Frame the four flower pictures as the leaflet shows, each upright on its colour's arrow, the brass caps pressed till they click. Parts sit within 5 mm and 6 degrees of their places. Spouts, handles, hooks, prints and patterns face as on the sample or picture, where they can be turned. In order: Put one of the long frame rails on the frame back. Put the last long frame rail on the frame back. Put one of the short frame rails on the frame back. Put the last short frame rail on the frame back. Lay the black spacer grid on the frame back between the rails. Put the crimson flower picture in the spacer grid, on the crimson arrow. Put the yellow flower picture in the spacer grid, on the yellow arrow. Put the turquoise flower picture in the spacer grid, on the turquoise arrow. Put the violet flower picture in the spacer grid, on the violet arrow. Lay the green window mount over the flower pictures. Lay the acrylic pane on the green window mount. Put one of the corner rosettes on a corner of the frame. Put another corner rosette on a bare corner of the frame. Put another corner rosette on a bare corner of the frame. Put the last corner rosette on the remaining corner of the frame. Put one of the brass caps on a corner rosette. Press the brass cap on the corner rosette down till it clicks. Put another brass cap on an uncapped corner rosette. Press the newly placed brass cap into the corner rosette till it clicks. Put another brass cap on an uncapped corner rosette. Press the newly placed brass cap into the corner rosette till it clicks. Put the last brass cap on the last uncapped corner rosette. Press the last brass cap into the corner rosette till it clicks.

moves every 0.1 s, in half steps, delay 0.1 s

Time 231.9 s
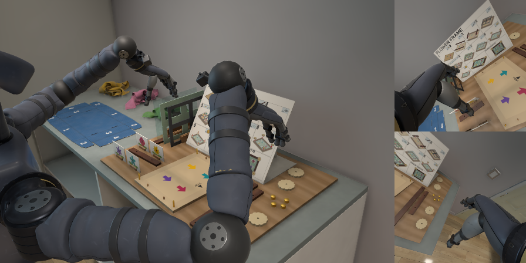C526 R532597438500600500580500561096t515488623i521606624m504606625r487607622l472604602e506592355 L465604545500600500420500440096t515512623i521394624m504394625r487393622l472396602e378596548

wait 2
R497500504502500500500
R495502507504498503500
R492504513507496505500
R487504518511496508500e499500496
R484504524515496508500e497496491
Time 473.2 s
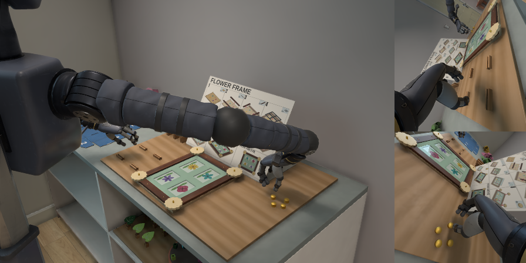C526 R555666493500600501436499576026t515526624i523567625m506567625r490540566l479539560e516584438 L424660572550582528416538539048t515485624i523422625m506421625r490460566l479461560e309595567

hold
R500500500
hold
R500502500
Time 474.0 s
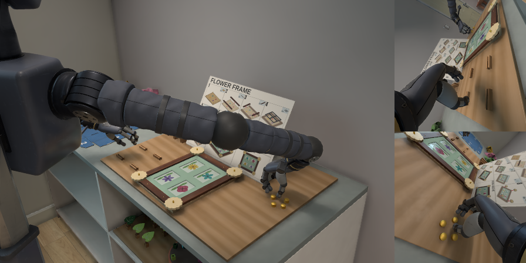C526 R556671492500600500435500576026t515526624i523567625m506567625r490540566l479539560e516587441 L424660572550582528416538539048t515485624i523422625m506421625r490460566l479461560e309595567

R500516500
R500510500500500498500
hold
hold
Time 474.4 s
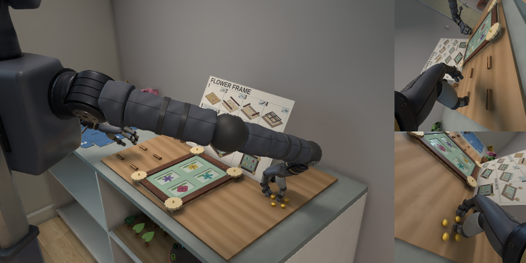C526 R556673492501600500435500576026t515526624i523567625m506567625r490540566l479539560e515589441 L424660572550582528416538539048t515485624i523422625m506421625r490460566l479461560e309594567

hold
Rt500506500i500495500m500496500
hold
Rt500506500i500495500m500496500
Rt500505500i500495500m500496500
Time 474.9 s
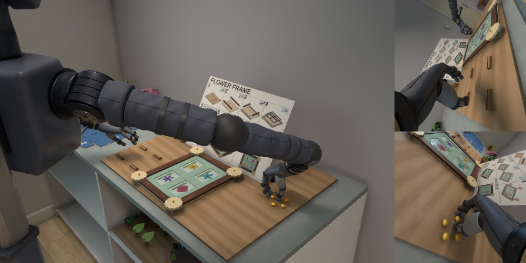C526 R556673492501600500435500576017t515531625i524562625m506563625r490540566l479539560e515588441 L424660572550582528416538539048t515485624i523422625m506421625r490460566l479461560e309594567

Rt500505500i500495500m500496500
Rt500506500i500494500m500495501
Rt500503499i500499499m500495500
Rt500502499i500500499m500495500
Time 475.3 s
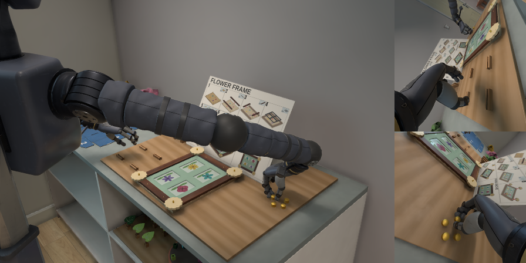C526 R556673492501600500435500576011t515532626i524558626m506558626r490540566l479539560e515588441 L424660572550582528416538539048t515485624i523422625m506421625r490460566l479461560e309594567

Rt500507498i499496499m500498499l500500499
Rt500512497i499494499m500498498r500501498l501501498
R500498500r500500497l501500497
R500490500t501511497m500497498r500500497l501500497
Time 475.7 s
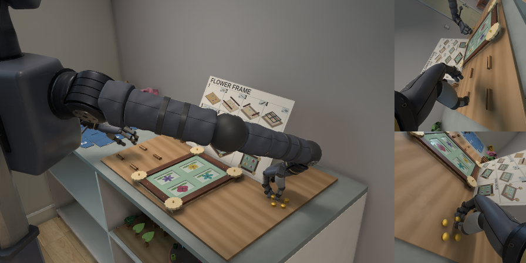C526 R556673492501600500435500576009t514534625i524558626m506559625r490540564l479539558e515588441 L424660572550582528416538539048t515485624i523422625m506421625r490460566l479461560e309595567

R490480498500498500500m500496498r500500497
R470472497i499494498r500500497l500500498
R443474491500496500500m499495498r500500497l500500498
R415480487500494500500
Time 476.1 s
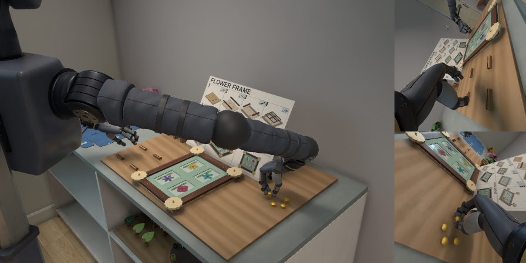C526 R548668491501600500433501574009t514534625i524558626m506558625r490540560l479539555e516581434 L424661572550582528416538539048t515485624i523422625m506421625r490460566l479461560e309594567

R397486484500492500500t502510497r500501498l500501498
R391486485500490502500t502511497r500501498
R391486487500490502500i498493498r500501498l500501498
R391488487500492502500t502511497r500501498
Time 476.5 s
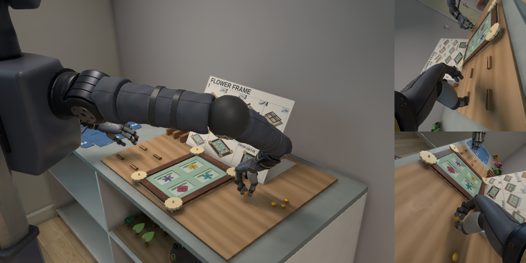C526 R528665489501600500429501570008t515534625i524558626m506558625r490541558l478540553e514568423 L424660572550582528416538539048t515485624i523422625m506421625r490460566l479461560e309594567

R393488486500492502500l500501498
R393488486500490502500
R397488486502490500500r499501499l500501499
R401488487502492500500
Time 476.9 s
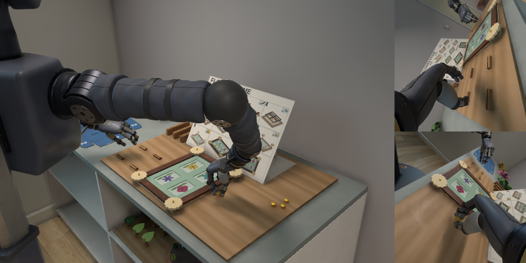C526 R505663486501600500424501565008t515534625i524558626m506558625r490542557l478541551e512559419 L424660572550582528416538539048t515485624i523422625m506421625r490460566l479461560e309594567

R403488487500492502500
R407490488500492502500
R413490489500492502500
R417490489500494500500e497494493
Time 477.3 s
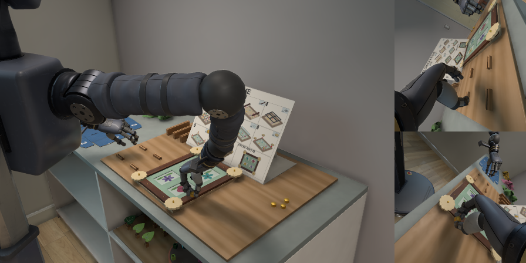C526 R483660483501600500420501560008t515534625i524558626m506558625r490542556l478542551e511554418 L424660572550582528416538539048t515485624i523422625m506421625r490460566l479461560e309594567

R431490491500494500500e498498498
R450492494
R472498496500498502500
R490500500
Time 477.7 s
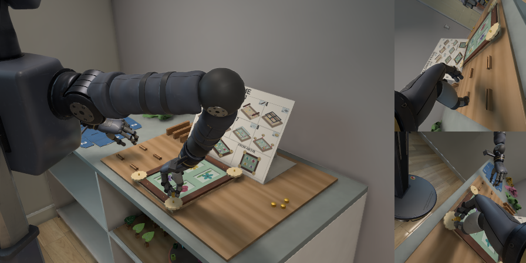C526 R474659482501600500419500559008t515534625i524558626m506558625r490542556l478542551e511554418 L424660572550582528416538539048t515485624i523422625m506421625r490460566l479461560e309595567

R498500502
hold
hold
R500502500
R502508500
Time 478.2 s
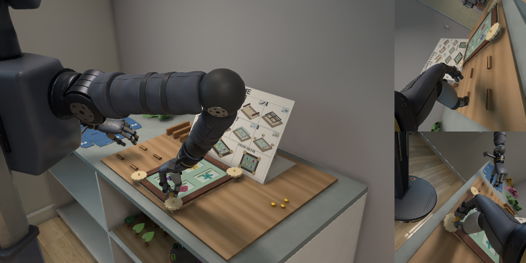C526 R474659482500600500419500559008t515534625i524558626m506558625r490542556l478542551e511554418 L424660572550582528416538539048t515485624i523422625m506421625r490460566l479461560e309595567

R502516500
R502520500
R500518500
R500516500
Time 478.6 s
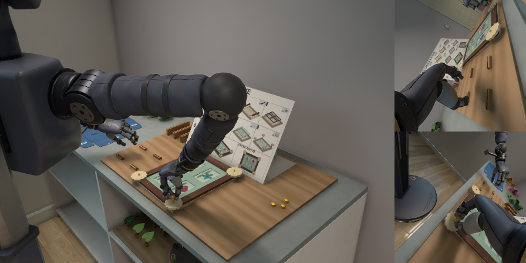C526 R474663482500600500419500559008t515534625i524558626m506558625r490542556l478542551e512557419 L424660572550582528416538539048t515485624i523422625m506421625r490460566l479461560e309595567

R500514500
R500510500
R500506500
R500504500t502508498i499494498m500497499
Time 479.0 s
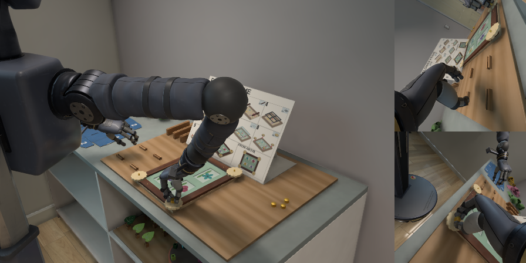C526 R474665482500600500419500559008t515534625i524557626m506558625r490542556l478542551e512559419 L424660572550582528416538539048t515485624i523422625m506421625r490460566l479461560e309595567

Rt501503499i500498499m500499499
Rt500499500i500501500m500501500
Rt500498500i500503500m500502500
Rt500497500i500504500m500504500
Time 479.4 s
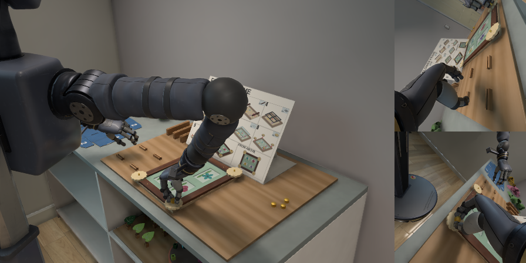C526 R474665482500600500419500559012t515532625i524559626m506559625r490542556l478542551e512559419 L424661572550582528416538539048t515485624i523422625m506421625r490460566l479461560e309595567

Rt500496500i500504500m500505500
Rt500496500i499506500m500505501r500500502l501498504
Rr500498506l500499503
Rm500501500r500500505l501498505
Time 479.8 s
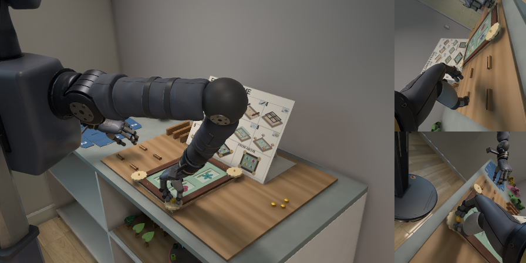C526 R474666482500600500419500559022t515528625i523565626m506565626r490541559l478540554e512559419 L424660572550582528416538539048t515485624i523422625m506421625r490460566l479461560e309595567

R500500500t500500499r500500502l500499503
R500498500r500500502l500500503
R500490500i500499500r500500502l500500503
R498480502r500500502l501500502
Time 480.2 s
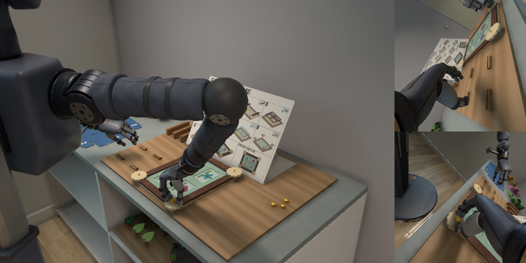C526 R475665482500600500419500559022t515528624i523566626m506565625r490541563l478540558e512559419 L424660572550582528416538539048t515485624i523422625m506421625r490460566l479461560e309595567

R488480510m501501500r500500502
R479488519l501500501
R479500519
R486510514r500499501
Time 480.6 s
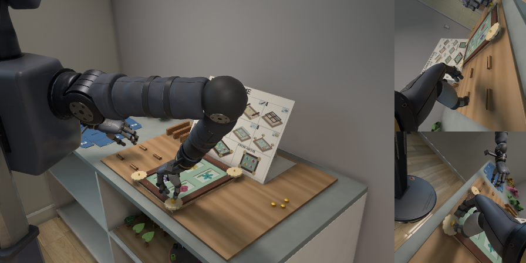C526 R471662485500600500419500559022t515528624i523565626m507566625r490541565l479539559e513560420 L424660572550582528416538539048t515485624i523422625m506421625r490460566l479461560e309595567

R495516507
R498524502t500503500r500499501
R498528502t500506500
R498530502t501508500
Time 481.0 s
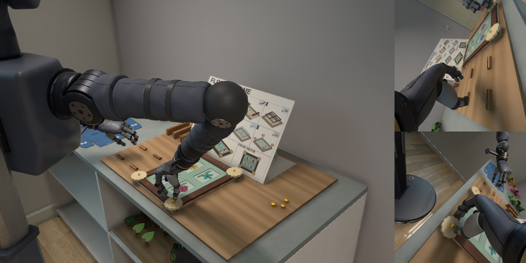C526 R471664486502600500419501559027t514523624i523565626m507566625r490540566l479539559e513562421 L424660572550582529416538539048t515485624i523422625m506421625r490460566l479461560e309594567

R498532500t501509500
R498534502t502510500
Rt507511500
Rt509512499
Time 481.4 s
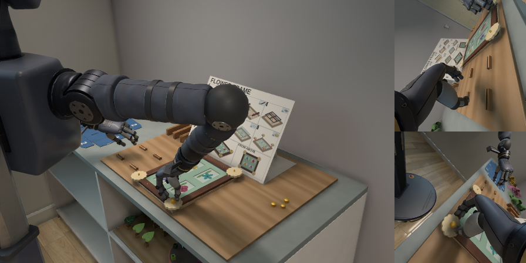C526 R472666487503600500419502559026t509524625i523565626m507566625r490540566l479539559e513564421 L424661572550582528416538539048t515485624i523422625m506421625r490460566l479461560e309595567

R492514497t509512499
R492508497t510512498
R492496497t511513498
R490484496t512513498
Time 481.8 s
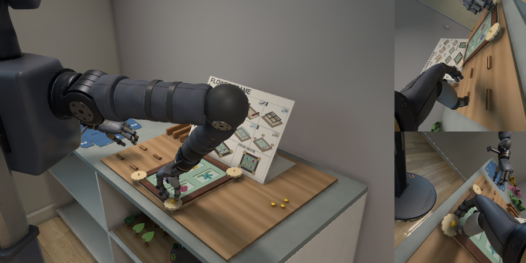C526 R472666486502600500419502558023t512527625i523565626m507566625r490540566l479539559e513563421 L424661572550582528416538539048t515485624i523422625m506421625r490460566l479461560e309595567

R495476491t511511497
R506478485
R517492480t501500500
R521504481t495492502
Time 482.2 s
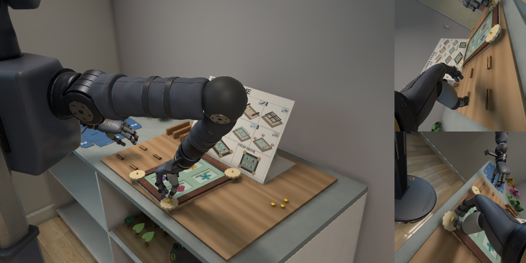C526 R473662483501600500419500559013t521537623i523565626m507566625r490540566l479539559e512558419 L424660572550582528416538539048t515485624i523422625m506421625r490460566l479461560e309594567

R516514490t494491502
R505518497t495493501
R500518498
R503520496t499504500m500496500
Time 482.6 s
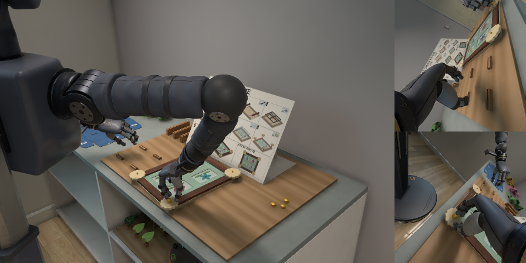C526 R474664482500600501419500559022t515529624i523565626m507566625r490540566l479539559e512558419 L424660572550582528416538539048t515485624i523422625m506421625r490460566l479461560e309594567

Ri500499500m500495500
R509512497t500505500m500495500
Rt500504500i501500500m500495500
Rt500504500m500495500
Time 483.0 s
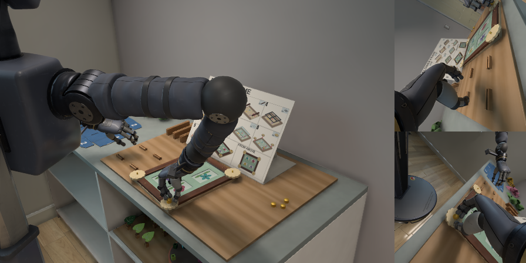C526 R474664482499600501419499559013t516534624i524565625m507560625r490540566l479539559e512559419 L424660572550582528416538539048t515485624i523422625m506421625r490460566l479461560e309595567

Rt499504500m500495500
Rt499504500i500501500m500494500
Rt500504500m500494500
Rt500504500i499501501
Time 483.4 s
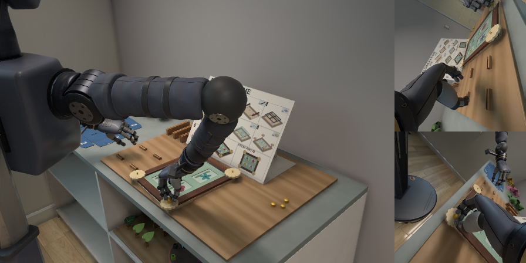C526 R474664483499600501419499559005t515539624i524566625m507553626r490540566l479539559e512559419 L424660572550582528416538539048t515485624i523422625m506421625r490460566l479461560e309595567

Ri499502501m500499500
Rt500503498i499500500m499498498r500500499
Rt501505498i500498500m499497498r500500497l500500497
hold
Rr500500497
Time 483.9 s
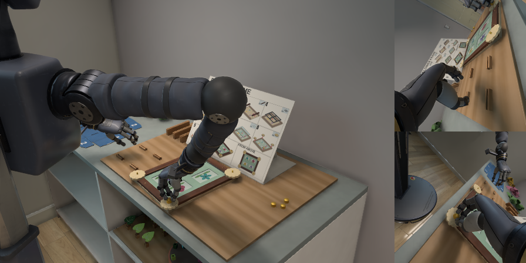C526 R474664482499600501419499559001t516543623i524567625m506551625r490540564l479539557e512559419 L424660572550582528416538539048t515485624i523422625m506421625r490460566l479461560e309595567

R507506497t500500499i499500500m500499499r500500497l500500498
Rt500502499i499499500m500498499r500501498l500501498
R505504497t500503499i500498500m500497499r500501498
R504504499i500497500r500501498l500501498
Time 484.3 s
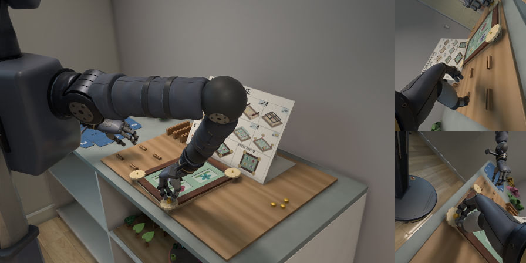C526 R474664482500600500419499559001t516542623i524567625m506551625r490541561l478540555e512559419 L424660572550582528416538539048t515485624i523422625m506421625r490460566l479461560e309595567

Rr500501498
Rt500503499
Rr500501499
hold
Rt499500500i499499500m500499499
Rr500500501
Rl501500501
R504506499t500501500i500499500
Rr500500501
hold
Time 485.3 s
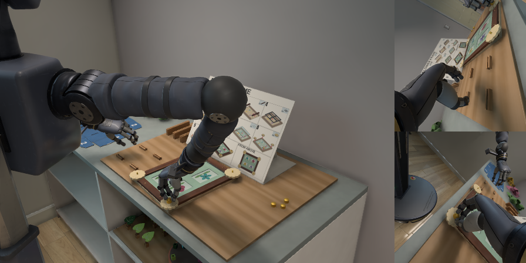C526 R474664482500600500419500559001t516542624i524567625m506551625r490542560l479541554e512559419 L424660572550582528416538539048t515485624i523422625m506421625r490460566l479461560e309595567

Rt500504498i500497500m500497499
Rr500500499
R504500499t500501500i500499500m500499500l500500499
R504496499t499500500
R498494500t499497501m500503500r500499501l500499501
R491494503500502500500t499491501i499497500m500510500r500498503l500500503
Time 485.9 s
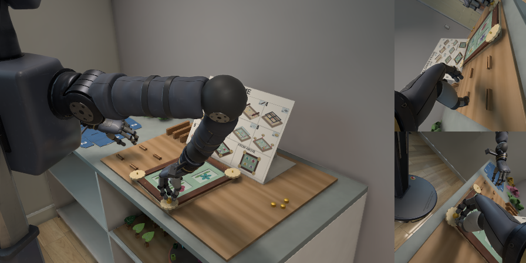C526 R474663482500600500419500559003t516541624i524567625m507551625r490541559l478540554e512558419 L424661572550582528416538539048t515485624i523422625m506421625r490460566l479461560e309595567

R485498504500504500500t499487500i500498500m500513500r500498504l500500504
R483502505500506500500t500489500m500511500r500498503
R487508504t500494500r500500502
R494514501r500500502l500500501
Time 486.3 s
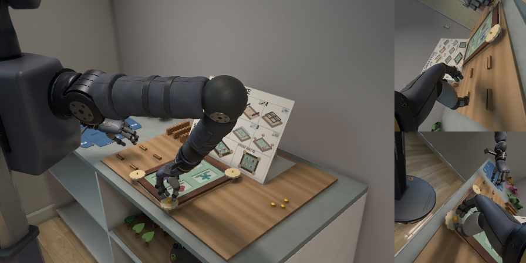C526 R471664483500600500421500561021t515529624i524566625m507565625r490539564l478540558e513559420 L424660572550582528416538539048t515485624i523422625m506421625r490460566l479461560e309595567

R500514500
R500510500r500501502l501499502
hold
hold
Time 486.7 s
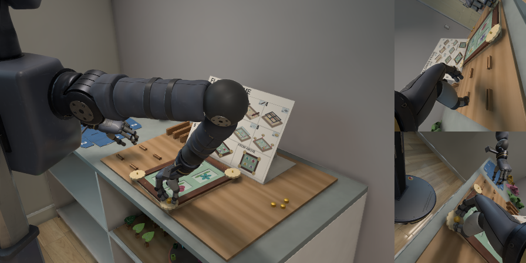C526 R471666483500600500421500561022t515528624i524565625m507565625r490540566l479539560e513561420 L424660572550582528416538539048t515485624i523422625m506421625r490460566l479461560e309594567

hold
Rt500505500i500496500m500496500
hold
Rt500505500i500496500m500495500
Rt500505500i500496500m500495500
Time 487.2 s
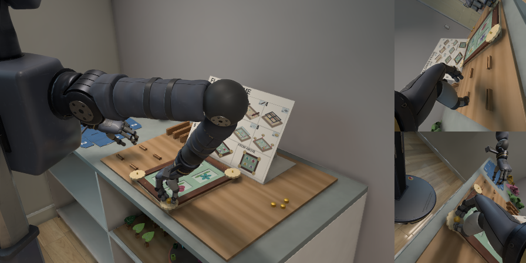C526 R471666483500600500421500561016t515531624i524562625m507562625r490540566l479539560e513561420 L424660572550582528416538539048t515485624i523422625m506421625r490460566l479461560e309595567

R500502500t501500500i500496500m500495500
Rt500499500i500495500m500495500
Ri500495500m500495500
Rt500505499i499499500m500499500
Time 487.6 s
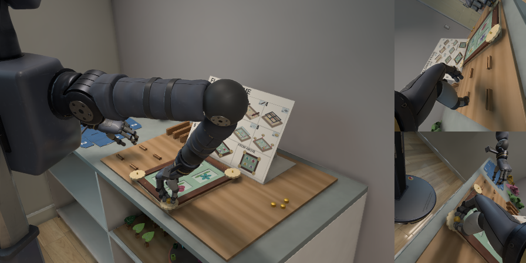C526 R471666483500600500421500561011t515531625i524557626m507556626r490540566l479539560e513561420 L424660572550582528416538539048t515485624i523422625m506421625r490460566l479461560e309595567

Rt501510498i499499499m499499499r500500498l500500498
Rt501512497i499498499m499498498r500500497
Rt501512497i499496498m500496498l500500497
R500500500t501510497i499495498m500496498r500500497
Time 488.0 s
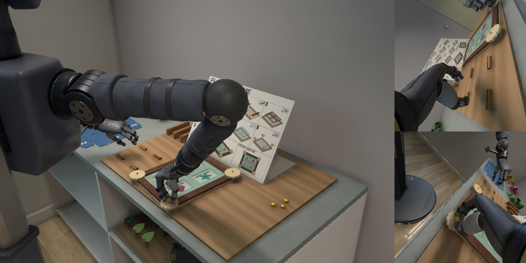C526 R471666483500600500421500561009t515533624i524558626m506556625r491540564l479539558e513560420 L424660572550582528416538539048t515485624i523422625m506421625r490460566l479461560e309595567

R498498502r500500497l501500498
Rr500500497l501501498
R500496500
R500496500r499500497l500500498
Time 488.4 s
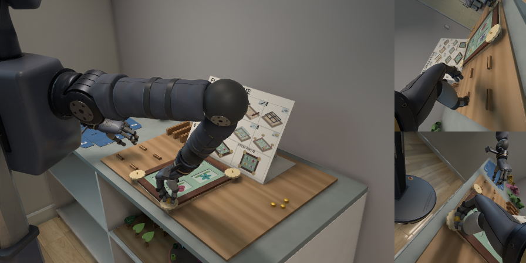C526 R471666483500600500421500561009t515533624i524558625m506556625r491540561l479540555e513560420 L424660572550582528416538539048t515485624i523422625m506421625r490460566l479461560e309595567

hold
Rr500501497l500500498
hold
Rt500505499i499497499m500498499r500500499
Rt500499500i500499500m500499500r500499501l500500501
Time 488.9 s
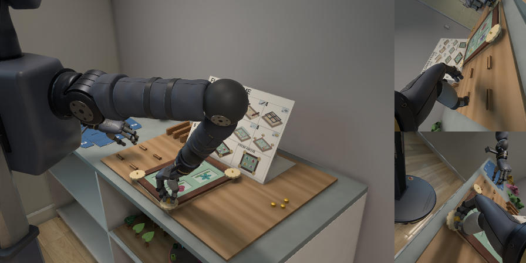C526 R471665483500600500421500561010t515532625i524559625m506556625r490540558l479540553e513560420 L424660572550582528416538539048t515485624i523422625m506421625r490460566l479461560e309595567

Rt500499500i500502500m500502500
Rt500498500i500503500m500503500
Rt500497500i500504500m500504500
Rt500494500i500507500m500509500r500500502l500500502
Rt500496500l501499504
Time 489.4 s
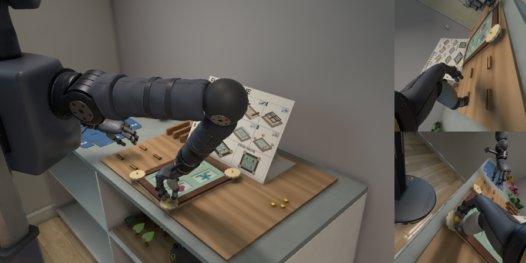C526 R471665483500600500421500561022t515527625i524565625m506564625r491540560l478540555e513560420 L424660572550582528416538539048t515485624i523422625m506421625r490460566l479461560e309595567

Rr499501504
Rm500502500l500499503
Rr500501503l500500502
R500494500r500500502l500500502
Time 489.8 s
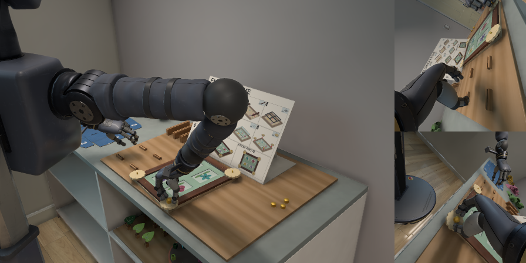C526 R471665483500600500421500561026t515526625i524567625m506567625r490540563l478539558e513560420 L424660572550582528416538539048t515485624i523422625m506421625r490460566l479461560e309595567

R500482500r500500502
R514470504500504500500r500500502
R541462508500508500500
R569472511500510500500
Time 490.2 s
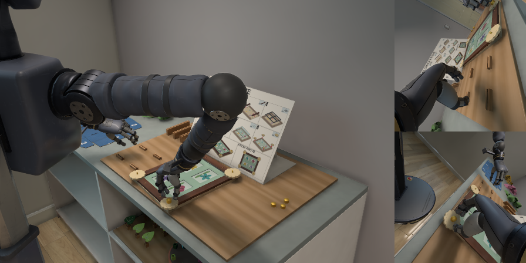C526 R475660484500600500423500563026t515526625i524567625m506567625r490540566l478539560e511555418 L424660572550582528416538539048t515485624i523422625m506421625r490460566l479461560e309595567

R594492506500512500500
R607508504500514500500
R611512503500514500500
R609512503500514500500
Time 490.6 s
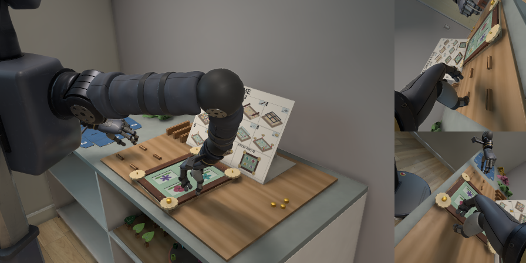C526 R496660485500600500429500570026t515526625i524567625m506567625r490540566l478539560e510555416 L424660572550582528416538539048t515485624i523422625m506421625r490460566l479461560e309595567

R609512503500514500500
R609510503500514498500
R611512501498514498500
R611512501498516500500
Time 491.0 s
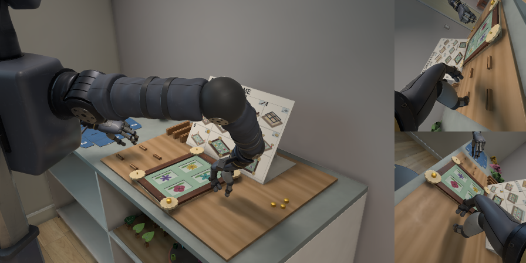C526 R520662485500600500437500577026t515526625i524567625m506567625r490540566l478539560e512560418 L424660572550582528416538539048t515485624i523422625m506421625r490460566l479461560e309595567

R609512503500516500500
R609510503500514498500
R611510503500514498500
R611510503500514498500
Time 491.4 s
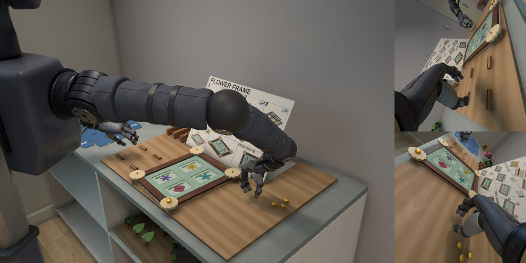C526 R543664486500600500445500584026t515526625i524567625m506567625r490540566l478539560e514570424 L424660572550582528416538539048t515485624i523422625m506421625r490460566l479461560e309595567

R609512505500514498500
R596510505498514498500
R578508506498514498500
R552506504498512498500
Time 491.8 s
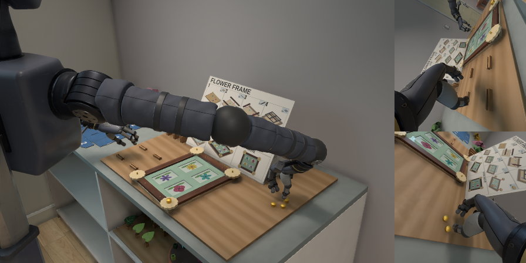C526 R565667487500600500455500589026t515526625i524567625m506567625r490540566l478539560e516583436 L424661572550582528416538539048t515485624i523422625m506421625r490460566l479461560e309595567

R524502502
hold
hold
R500500498500500500500
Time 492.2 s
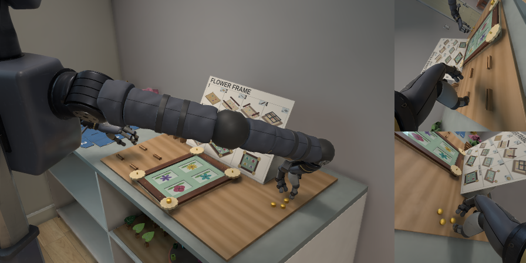C526 R566667487500600500457500590026t515526625i524567625m506567625r490540566l478539560e516585439 L424660572550582528416538539048t515485624i523422625m506421625r490460566l479461560e309595567

hold
hold
R498512500
R496524497
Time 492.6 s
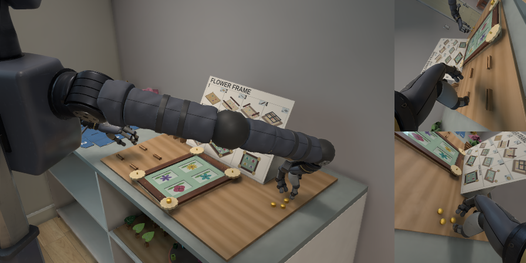C526 R566668487500600500457500590026t515526625i524567625m506567625r490540566l478539560e516586439 L424660572550582528416538539048t515485624i523422625m506421625r490460566l479461560e309595567

R496528499
R500522500
R500514500
R500510500
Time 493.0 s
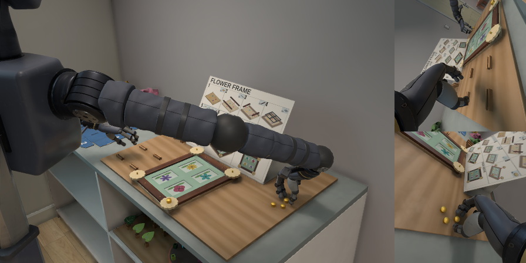C526 R566673487500600500457500590026t515526625i524567625m506567625r490540566l478539560e515589441 L424660572550582528416538539048t515485624i523422625m506421625r490460566l479461560e309595567

hold
hold
hold
Rt500506500i500495500m500495500
hold
